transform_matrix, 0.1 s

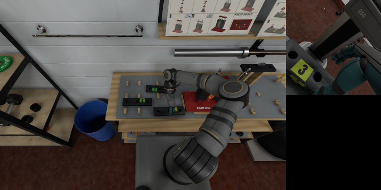R 373 -9 77, -1 -1 -100, -100 -4 1, 68, tips 13 -1 105, 17 80 106, 3 80 106. Base. Head 0 57. Camera 11 157 788, 54 0 -84, 0 -100 0
matrix: 0.038 -0.999 -0.007 0.373 -0.999 -0.038 -0.006 -0.009 0.006 0.007 -1.000 0.077; gripper: 0.068; thumb: 0.013 -0.001 0.105; index: 0.017 0.080 0.106; middle: 0.003 0.080 0.106
base: 0.000 0.000 0.000
head: 0.001 0.998

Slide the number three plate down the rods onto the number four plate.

matrix: 0.038 -0.999 0.001 0.374 -0.999 -0.038 -0.006 -0.009 0.006 -0.001 -1.000 0.060; index: 0.017 0.080 0.105
